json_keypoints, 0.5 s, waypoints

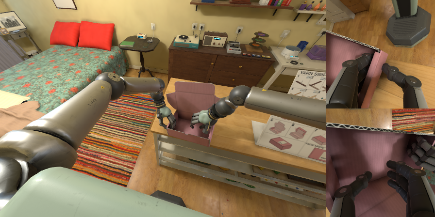R 555 -72 931, 15 31 -94, 3 95 31, 31, tips 0 -28 147, 23 21 147, 0 21 146, -23 22 146. L 533 86 862, -46 -48 -75, -12 87 -48, 5, tips 0 11 142, 23 -9 146, 0 -12 147, -23 -16 147. Base. Head 15 49. Camera 128 20 1529, 63 17 -76, 26 -97 0
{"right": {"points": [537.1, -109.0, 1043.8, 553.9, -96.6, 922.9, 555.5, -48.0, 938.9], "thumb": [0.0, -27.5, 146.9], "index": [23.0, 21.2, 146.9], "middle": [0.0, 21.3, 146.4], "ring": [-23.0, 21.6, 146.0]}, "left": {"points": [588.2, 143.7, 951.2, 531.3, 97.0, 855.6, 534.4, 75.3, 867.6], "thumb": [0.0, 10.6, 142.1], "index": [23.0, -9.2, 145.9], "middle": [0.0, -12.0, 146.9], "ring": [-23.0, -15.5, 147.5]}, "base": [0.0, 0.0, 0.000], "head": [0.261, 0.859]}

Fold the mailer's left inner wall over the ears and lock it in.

{"right": {"points": [475.0, -149.3, 1080.1, 478.7, -167.4, 955.2, 502.3, -93.6, 970.1], "thumb": [0.0, -40.6, 145.2], "index": [23.0, 39.0, 146.7], "middle": [0.0, 39.0, 146.5], "ring": [-23.0, 39.2, 146.8]}, "left": {"points": [627.7, 150.9, 947.4, 573.8, 98.8, 853.1, 577.4, 81.6, 862.7], "thumb": [0.0, 5.2, 140.0], "index": [23.0, -3.3, 143.6], "middle": [0.0, -6.2, 144.6], "ring": [-23.0, -10.3, 145.2]}, "base": [-0.2, 0.1, 0.000]}
